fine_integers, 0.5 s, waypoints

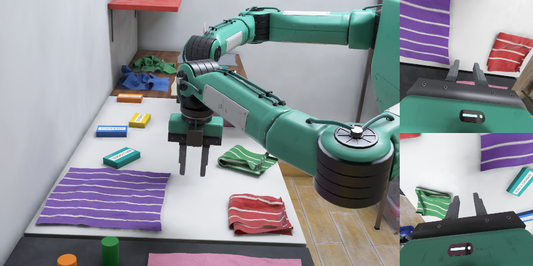R 618 -56 127, 4 0 -100, 100 -2 4, 33. L 620 178 123, 3 -5 -100, -100 3 -3, 33. Base. Camera 611 1064 570, 0 -93 -38, -100 -1 4
61850,-5611,12676,22230,21724,434,3255,61973,17790,12326,21795,-22402,841,3298,0,0,0

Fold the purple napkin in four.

69765,-903,5082,22297,22098,81,3255,69770,21932,4716,22197,-22274,-56,3298,-4,-1,3
